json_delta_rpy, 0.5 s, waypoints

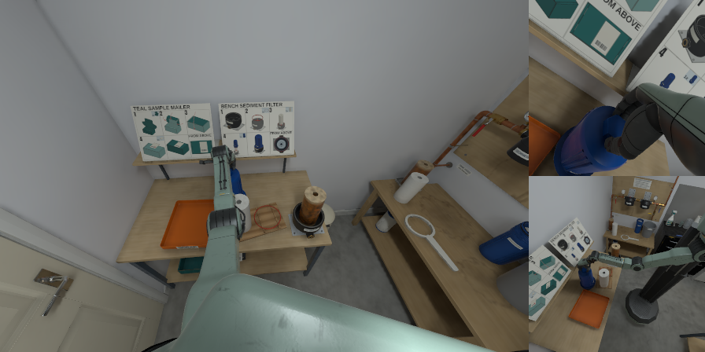R 451 -719 309, 1 0 -100, 30 -95 1, 45, tips 19 25 148, 27 90 150, 5 89 149, -16 84 145. Base. Head -75 46. Camera 52 -78 1020, 19 -67 -72, -96 -27 0

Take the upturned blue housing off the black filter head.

{"arm": {"position": {"x": -2.1, "y": 0.8, "z": 1.9}, "rotation": {"roll": 0.1, "pitch": 0.2, "yaw": -0.2}, "grip": 0.49, "thumb": {"thumb_x": 0.3, "thumb_y": -7.6, "thumb_z": 0.1}, "index": {"index_x": -0.4, "index_y": 6.5, "index_z": 0.2}, "middle": {"middle_x": 0.1, "middle_y": 6.9, "middle_z": 0.2}, "ring": {"ring_x": 0.0, "ring_y": 7.8, "ring_z": 0.0}}, "head": {"pan": 0.2, "tilt": 0.0}}
